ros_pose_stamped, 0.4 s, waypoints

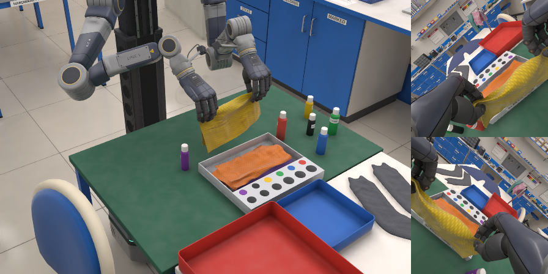R 486 -97 179, 12 6 -99, 98 14 13, 0, tips 16 44 122, 21 59 125, 5 58 124, -13 55 122, -28 57 109. L 486 89 180, 13 -5 -99, -98 13 -13, 0, tips 15 -42 122, 21 -55 125, 4 -54 124, -12 -50 121, -27 -52 109. Base. Camera 1478 -819 958, -66 48 -57, 58 81 0
right_pose: {position: {x: 0.4858, y: -0.0965, z: 0.1791}, orientation: {x: 0.651, y: 0.756, z: 0.061, w: 0.028}}
right_gripper: {position: 0.0000}
right_thumb: {thumb_x: 0.0159, thumb_y: 0.0441, thumb_z: 0.1217}
right_index: {index_x: 0.0210, index_y: 0.0586, index_z: 0.1247}
right_middle: {middle_x: 0.0046, middle_y: 0.0576, middle_z: 0.1244}
right_ring: {ring_x: -0.0127, ring_y: 0.0547, ring_z: 0.1220}
right_little: {little_x: -0.0277, little_y: 0.0565, little_z: 0.1093}
left_pose: {position: {x: 0.4858, y: 0.0889, z: 0.1804}, orientation: {x: -0.655, y: 0.753, z: -0.060, w: 0.031}}
left_gripper: {position: 0.0000}
left_thumb: {thumb_x: 0.0155, thumb_y: -0.0421, thumb_z: 0.1224}
left_index: {index_x: 0.0210, index_y: -0.0552, index_z: 0.1248}
left_middle: {middle_x: 0.0042, middle_y: -0.0536, middle_z: 0.1245}
left_ring: {ring_x: -0.0121, ring_y: -0.0503, ring_z: 0.1212}
left_little: {little_x: -0.0272, little_y: -0.0521, little_z: 0.1092}
base: {forward: 0.0000, left: 0.0000, turn_left: 0.000}

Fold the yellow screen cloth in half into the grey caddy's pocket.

right_pose: {position: {x: 0.5430, y: -0.0964, z: 0.1816}, orientation: {x: 0.650, y: 0.755, z: 0.070, w: 0.040}}
right_gripper: {position: 0.0005}
right_thumb: {thumb_x: 0.0167, thumb_y: 0.0490, thumb_z: 0.1193}
right_index: {index_x: 0.0206, index_y: 0.0527, index_z: 0.1226}
right_middle: {middle_x: 0.0047, middle_y: 0.0558, middle_z: 0.1235}
right_ring: {ring_x: -0.0127, ring_y: 0.0554, ring_z: 0.1220}
right_little: {little_x: -0.0276, little_y: 0.0571, little_z: 0.1093}
left_pose: {position: {x: 0.5423, y: 0.0898, z: 0.1829}, orientation: {x: -0.654, y: 0.752, z: -0.068, w: 0.041}}
left_thumb: {thumb_x: 0.0163, thumb_y: -0.0497, thumb_z: 0.1197}
left_index: {index_x: 0.0207, index_y: -0.0501, index_z: 0.1230}
left_middle: {middle_x: 0.0042, middle_y: -0.0523, middle_z: 0.1237}
left_ring: {ring_x: -0.0121, ring_y: -0.0502, ring_z: 0.1212}
left_little: {little_x: -0.0271, little_y: -0.0521, little_z: 0.1092}
base: {forward: 0.0001, left: 0.0000, turn_left: 0.000}
